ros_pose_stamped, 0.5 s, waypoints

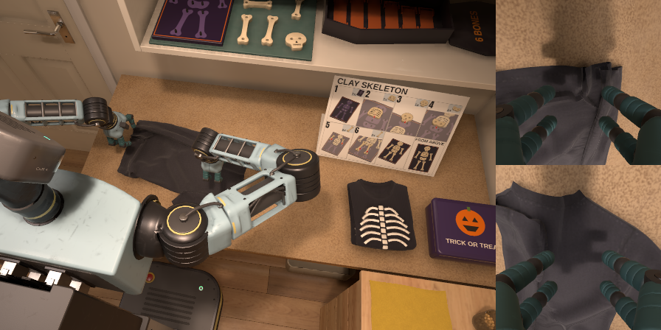R 421 -179 104, 18 0 -98, -98 0 -18, 47, tips 19 -31 131, 19 32 131, -19 32 131, -19 -32 131. L 495 163 103, 30 0 -95, 95 0 30, 46, tips 18 31 131, 19 -31 131, -19 -32 131, -19 31 131. Base. Camera -107 -388 1164, 47 9 -88, 19 -98 0
right_pose: {position: {x: 0.4208, y: -0.1786, z: 0.1044}, orientation: {x: -0.705, y: 0.704, z: -0.062, w: 0.063}}
right_gripper: {position: 0.0468}
right_thumb: {thumb_x: 0.0186, thumb_y: -0.0314, thumb_z: 0.1310}
right_index: {index_x: 0.0186, index_y: 0.0316, index_z: 0.1309}
right_middle: {middle_x: -0.0186, middle_y: 0.0316, middle_z: 0.1311}
right_ring: {ring_x: -0.0186, ring_y: -0.0315, ring_z: 0.1311}
left_pose: {position: {x: 0.4947, y: 0.1634, z: 0.1031}, orientation: {x: 0.698, y: 0.700, z: 0.106, w: 0.107}}
left_gripper: {position: 0.0463}
left_thumb: {thumb_x: 0.0185, thumb_y: 0.0313, thumb_z: 0.1311}
left_index: {index_x: 0.0186, index_y: -0.0313, index_z: 0.1313}
left_middle: {middle_x: -0.0186, middle_y: -0.0316, middle_z: 0.1315}
left_ring: {ring_x: -0.0186, ring_y: 0.0308, ring_z: 0.1310}
base: {forward: 0.0000, left: 0.0000, turn_left: 0.000}

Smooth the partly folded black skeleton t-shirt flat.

right_pose: {position: {x: 0.4105, y: -0.1741, z: 0.1076}, orientation: {x: -0.706, y: 0.706, z: -0.043, w: 0.042}}
right_gripper: {position: 0.0464}
right_thumb: {thumb_x: 0.0187, thumb_y: -0.0312, thumb_z: 0.1310}
right_index: {index_x: 0.0186, index_y: 0.0307, index_z: 0.1309}
right_middle: {middle_x: -0.0186, middle_y: 0.0318, middle_z: 0.1310}
right_ring: {ring_x: -0.0186, ring_y: -0.0323, ring_z: 0.1314}
left_pose: {position: {x: 0.4840, y: 0.1655, z: 0.1094}, orientation: {x: 0.701, y: 0.702, z: 0.085, w: 0.087}}
left_gripper: {position: 0.0461}
left_thumb: {thumb_x: 0.0185, thumb_y: 0.0315, thumb_z: 0.1306}
left_index: {index_x: 0.0186, index_y: -0.0309, index_z: 0.1313}
left_middle: {middle_x: -0.0186, middle_y: -0.0320, middle_z: 0.1312}
left_ring: {ring_x: -0.0186, ring_y: 0.0309, ring_z: 0.1309}
